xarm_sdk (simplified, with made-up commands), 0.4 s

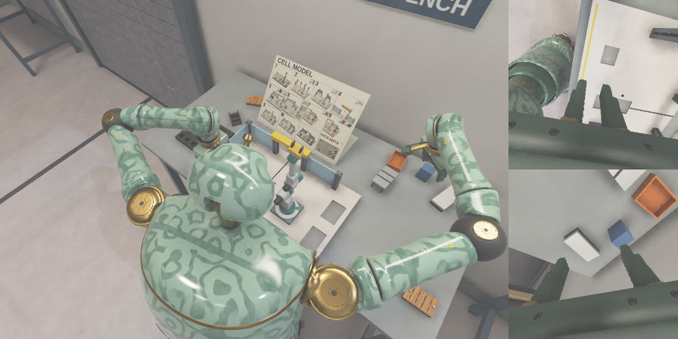R 620 -438 155, 18 -25 -95, 82 58 1, 72. L 363 215 156, 0 0 -100, 96 -26 0, 20. Base. Camera -62 -183 909, 49 29 -82, 43 -90 -7
right.set_servo_cartesian([619.6, -438.0, 155.1, 179.7, 18.1, 125.1])
right.set_gripper_position(559)
left.set_servo_cartesian([362.9, 215.1, 156.4, -179.7, 0.0, 74.8])
left.set_gripper_position(156)
base.move(0.0, 0.0, 0.0)

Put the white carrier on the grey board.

right.set_servo_cartesian([632.7, -537.5, 112.7, 179.8, 29.4, 138.9])
left.set_servo_cartesian([363.0, 215.2, 156.3, -179.7, -0.1, 74.8])
base.move(0.2, 0.0, 0.0)
